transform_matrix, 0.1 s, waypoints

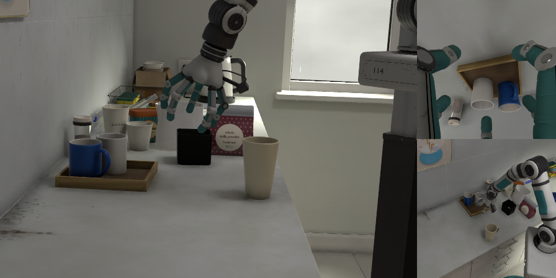R 456 -381 176, 15 -31 -94, 87 -41 28, 112, tips 0 -65 147, 61 -20 147, 38 52 147, -37 52 147, -61 -20 147. Camera 1503 757 429, -69 -70 -20, -72 69 4
matrix: 0.473 0.868 0.153 0.456 0.856 -0.411 -0.315 -0.381 -0.210 0.280 -0.937 0.176; gripper: 0.112; thumb: 0.000 -0.065 0.147; index: 0.061 -0.020 0.147; middle: 0.038 0.052 0.147; ring: -0.037 0.052 0.147; little: -0.061 -0.020 0.147

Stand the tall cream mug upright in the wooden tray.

matrix: 0.217 0.967 0.135 0.417 0.931 -0.163 -0.327 -0.288 -0.294 0.196 -0.935 0.197; gripper: 0.113; thumb: 0.000 -0.064 0.147; middle: 0.037 0.051 0.147; ring: -0.037 0.051 0.147
